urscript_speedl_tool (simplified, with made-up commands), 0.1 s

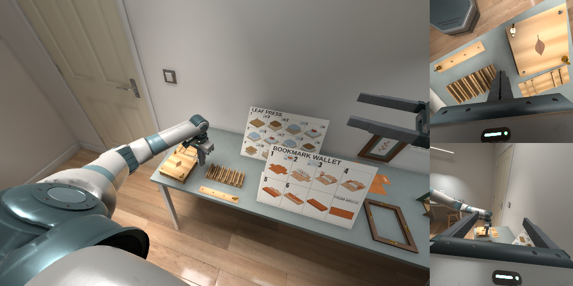R 375 259 393, -78 10 62, 62 0 78, 128. L -70 741 610, 0 100 0, -81 0 59, 2. Base. Camera 833, 0 70 72, 100 0 0

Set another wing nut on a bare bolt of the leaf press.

right: speedl(in_tool([0.000, 0.000, 0.000, 0.00, 0.00, 0.00]), a=5)
right: rq_move(0)
left: speedl(in_tool([-0.057, 0.159, -0.007, 0.02, 0.02, -0.65]), a=5)
left: rq_move(255)
set_base([0.000, 0.000, 0.00])
